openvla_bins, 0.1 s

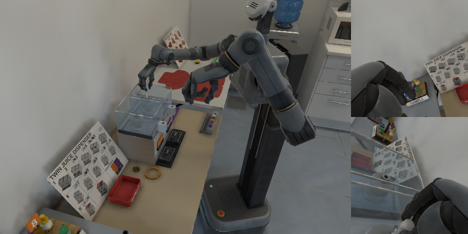R -167 -172 1527, -5 84 54, -72 34 -60, 13, tips 17 31 123, 25 61 125, 6 60 124, -14 43 56. L 74 -57 811, -10 80 59, 99 8 6, 34, tips 16 -21 123, 26 -72 125, 6 -72 124, -13 -40 67. Base. Camera 1115, 1 -81 -59

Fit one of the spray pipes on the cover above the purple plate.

128 128 128 128 128 128 0 128 128 128 128 128 128 128 128 128 128 128 128 128 128 128 128 128 128 91 128 128 128 128 128 128 128 128 128 128 128 128 128 128 128
